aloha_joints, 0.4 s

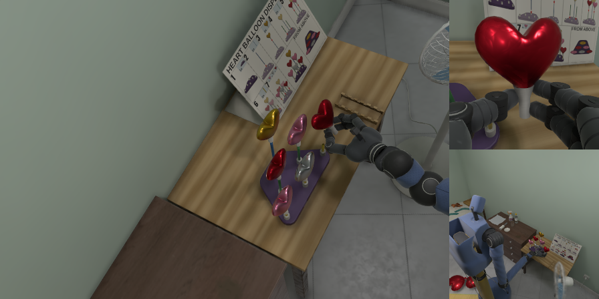R joints -12 13 -2 108 18 -38 95, 733 -428 132, 83 -28 -48, -27 -96 10, 13, tips 0 -18 175, 15 19 178, -15 17 177. Torso joints 923. Base. Camera 434 237 1526, 35 -29 -89, -83 -54 -16
[-0.211, 0.233, -0.032, 1.892, 0.315, -0.659, 1.655, 0.08, 0.000, -0.018, 0.175, 0.015, 0.019, 0.178, -0.015, 0.017, 0.177, 0.923, 0.000, 0.000, 0.000]

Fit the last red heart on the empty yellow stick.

[-0.289, 0.194, -0.049, 1.835, 0.311, -0.205, 1.766, 0.00, 0.000, 0.008, 0.163, 0.015, -0.005, 0.168, -0.015, -0.001, 0.170, 0.923, 0.000, 0.000, 0.000]
